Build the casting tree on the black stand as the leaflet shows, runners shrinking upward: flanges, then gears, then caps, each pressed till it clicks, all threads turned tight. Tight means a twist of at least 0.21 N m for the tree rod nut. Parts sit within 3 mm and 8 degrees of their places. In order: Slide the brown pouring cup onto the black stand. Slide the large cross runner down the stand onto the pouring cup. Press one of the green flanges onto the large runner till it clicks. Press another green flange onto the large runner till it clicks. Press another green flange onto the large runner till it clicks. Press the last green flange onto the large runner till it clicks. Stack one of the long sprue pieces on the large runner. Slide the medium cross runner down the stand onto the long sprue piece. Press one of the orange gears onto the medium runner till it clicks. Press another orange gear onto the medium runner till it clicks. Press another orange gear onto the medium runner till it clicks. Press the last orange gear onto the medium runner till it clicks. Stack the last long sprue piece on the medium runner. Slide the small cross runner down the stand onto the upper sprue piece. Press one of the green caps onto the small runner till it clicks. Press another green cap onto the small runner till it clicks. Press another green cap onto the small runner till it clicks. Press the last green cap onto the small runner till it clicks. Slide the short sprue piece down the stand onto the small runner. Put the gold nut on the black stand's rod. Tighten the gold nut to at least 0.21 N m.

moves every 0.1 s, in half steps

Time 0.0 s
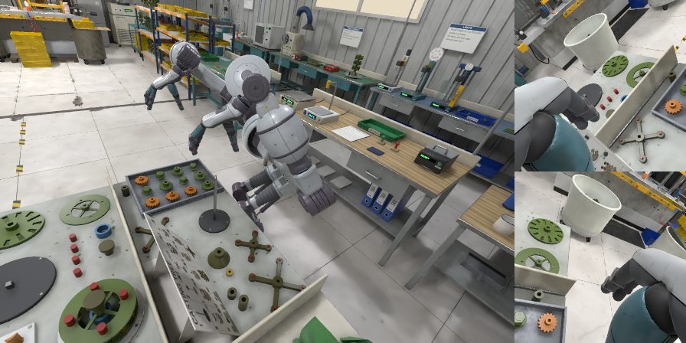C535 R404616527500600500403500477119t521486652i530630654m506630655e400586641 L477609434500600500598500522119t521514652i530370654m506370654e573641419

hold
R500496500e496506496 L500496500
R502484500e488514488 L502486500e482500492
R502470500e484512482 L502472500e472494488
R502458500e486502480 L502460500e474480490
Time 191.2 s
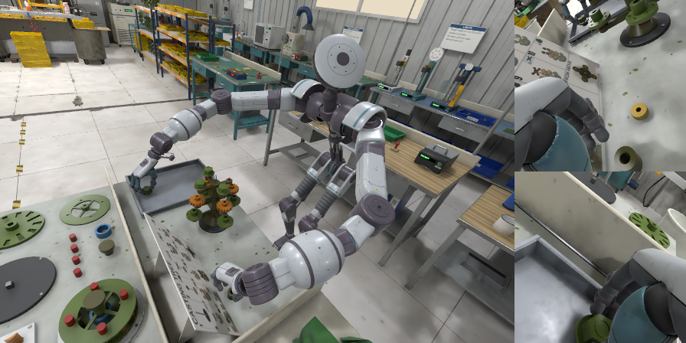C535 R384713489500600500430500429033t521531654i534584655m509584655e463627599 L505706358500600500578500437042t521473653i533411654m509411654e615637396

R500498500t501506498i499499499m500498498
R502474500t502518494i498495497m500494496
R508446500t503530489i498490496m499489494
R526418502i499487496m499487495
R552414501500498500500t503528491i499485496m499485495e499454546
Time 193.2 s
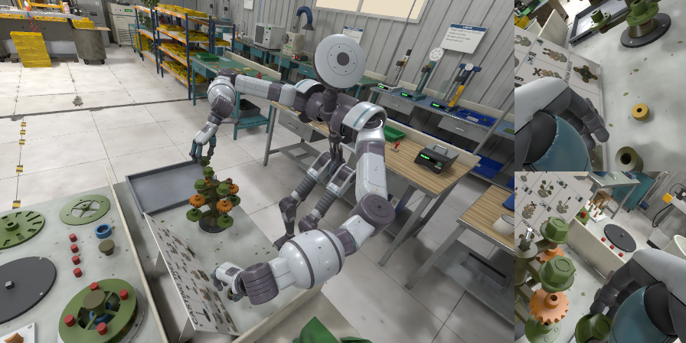C535 R460658490499600499435499424030t522534653i534584654m509584654e466602626 L505705358500600500578500437042t521473653i533411654m509411654e615636396

R600450483502492498500e494476474
R596446463500486498500e491472456
R591458449502480498500e489474438
R573466425500478498500e487474418 Le498494500
R555488413502480498500e487484406
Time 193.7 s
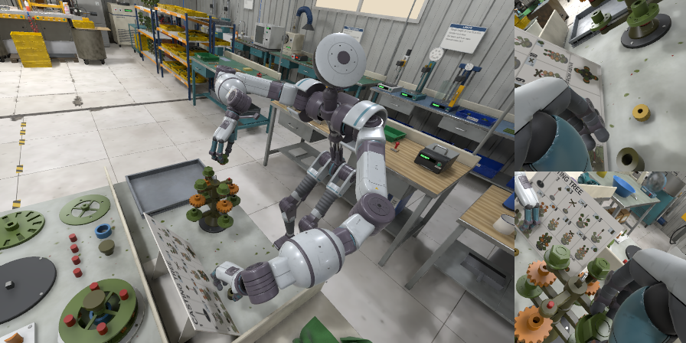C535 R482647478500600500447499415030t522534653i534584654m509584654e464595614 L505705358500600500578500437042t521473653i533411654m509411654e615635396

R525510418502486498500
R503508432
R496514466
R498508490
hold
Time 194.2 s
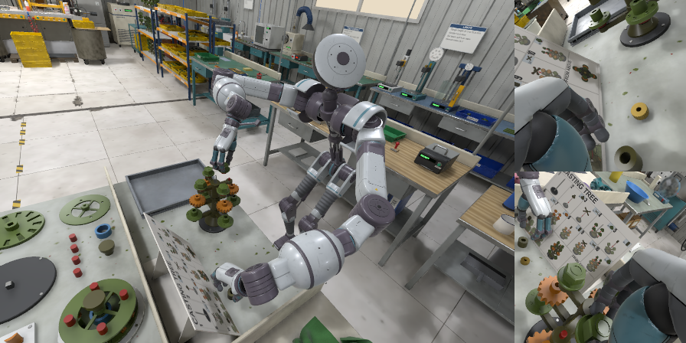C535 R483649467500600500451501413030t522534653i534584654m509584654e462596600 L504706358500600500578500437042t521473653i533411654m509411654e615636396

R500500502498498500500
hold
hold
hold
R520508490498500500500
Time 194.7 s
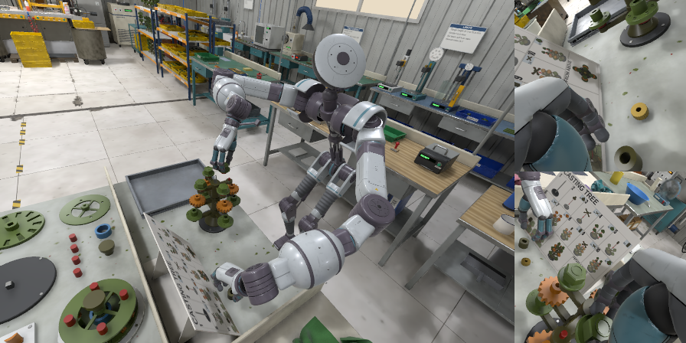C535 R483649467500600500451500413030t522534653i534584654m509584654e462596601 L505706358500600500578500437042t521473653i533411654m509411654e615636396

R538516482
R538526480498500500500
R522530486e498510484
R510530494498500500500e500510490
R504524500
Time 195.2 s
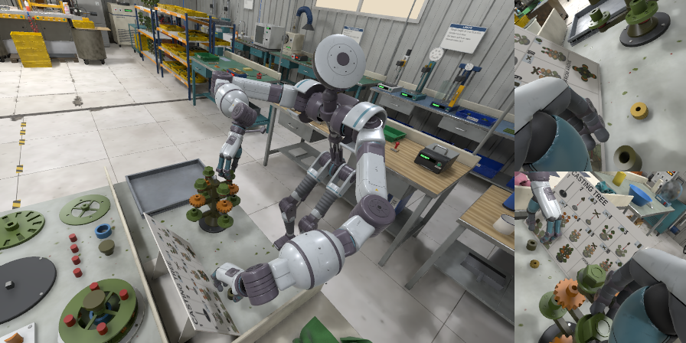C535 R490655463500600498451499413030t521534653i534584654m509584654e462599596 L505706358500600500578500437042t521473653i533411654m509411654e615636396

R500522502
R498528500 L502502504
R498528498 L510510514
R498530500 L520520526
R498530500 L516538520
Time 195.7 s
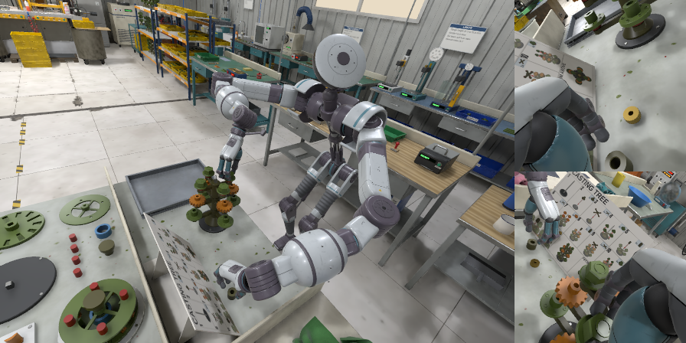C535 R490658464499600497451497413030t521533653i534583653m509583653e462601596 L508707362500600499578500437042t521473653i533411654m509411654e619637395

R498528498 L506552508
R498516498 L496552498
R496502500 L496540498
R496490500e502486498 L498520498
R498480500 L500506498
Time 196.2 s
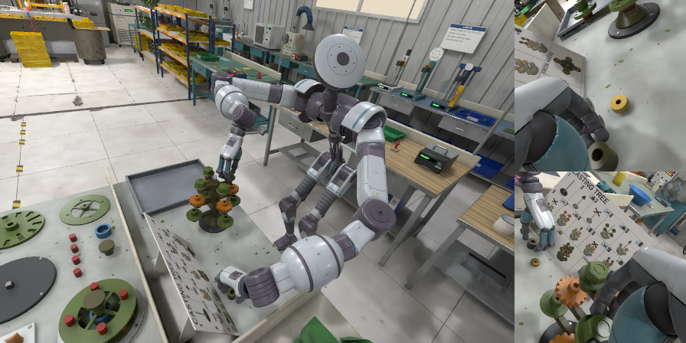C535 R490657463500600498451498413030t521533653i534584654m509584654e462600596 L507717362500600500578500437042t521473653i533411654m509411654e619642396

R498482500
R500490500
hold
hold
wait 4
L502498500
